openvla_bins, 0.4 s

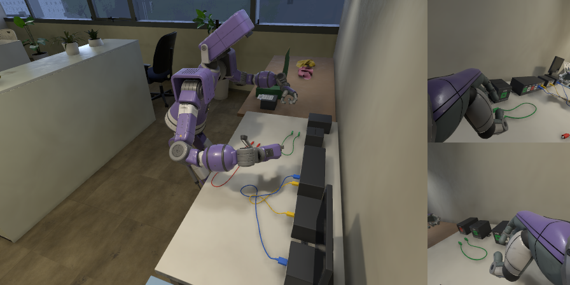R 269 33 1121, 23 4 97, 96 -17 -22, 9, tips 17 30 107, 18 64 108, 6 44 74, -10 40 67. L 451 -233 1485, -36 91 -22, -75 -14 64, 9, tips 18 -30 106, 18 -64 108, 6 -44 74, -10 -40 66. Base. Camera 817, -6 -82 -57

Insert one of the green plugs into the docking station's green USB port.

128 128 128 128 128 128 24 128 128 128 128 128 128 128 128 128 128 128 128 128 128 128 128 128 128 24 128 128 128 128 128 128 128 128 128 128 128 128 127 152 128
